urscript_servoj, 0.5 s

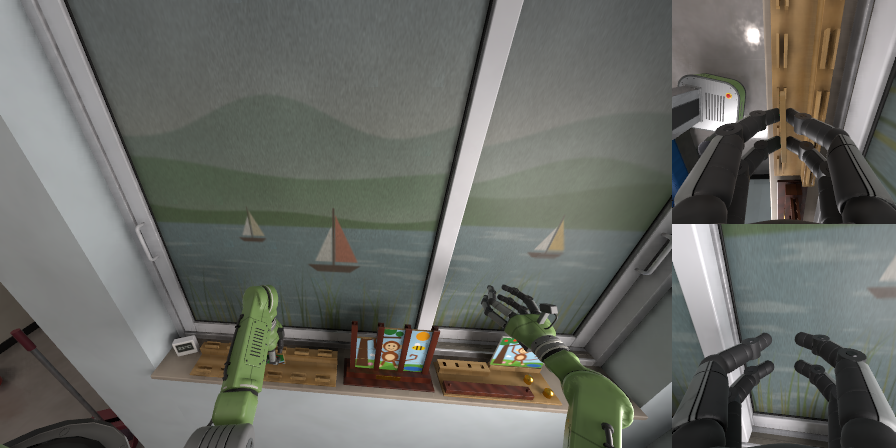R joints 23 -8 53 69 80 -55 48, 701 -274 1265, 94 33 0, 33 -94 0, 25, tips 19 -21 146, 18 20 146, -18 20 146, -18 -20 147. L joints 20 -13 78 38 136 126 -53, 501 350 1017, 4 1 -100, 98 20 4, 0, tips 19 6 147, 18 -9 147, -18 -8 146, -18 8 146. Torso joints 848. Base. Camera 122 26 1725, 86 25 -45, 28 -96 0
servoj([0.3965, -0.1427, 0.9289, 1.2081, 1.3986, -0.9629, 0.8463]) # right
rq_move(205) # right
set_thumb([0.019, -0.021, 0.146]) # right
set_index([0.018, 0.020, 0.146]) # right
set_middle([-0.018, 0.020, 0.146]) # right
set_ring([-0.018, -0.020, 0.147]) # right
servoj([0.3498, -0.2263, 1.3692, 0.6655, 2.3652, 2.2023, -0.9240]) # left
rq_move(255) # left
set_thumb([0.019, 0.006, 0.147]) # left
set_index([0.018, -0.009, 0.147]) # left
set_middle([-0.018, -0.008, 0.146]) # left
set_ring([-0.018, 0.008, 0.146]) # left
set_torso([0.848])
set_base([0.000, 0.000, 0.0000])

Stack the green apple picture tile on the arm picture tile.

servoj([0.3964, -0.1420, 0.9321, 1.2077, 1.3958, -0.9648, 0.8517]) # right
set_ring([-0.018, -0.020, 0.146]) # right
servoj([0.1794, -0.2052, 1.5506, 0.6633, 2.1475, 2.5057, -0.9655]) # left
set_thumb([0.019, -0.018, 0.133]) # left
set_index([0.018, 0.024, 0.127]) # left
set_middle([-0.018, 0.024, 0.127]) # left
set_ring([-0.018, -0.022, 0.128]) # left
set_torso([0.846])
set_base([0.000, 0.000, -0.0001])
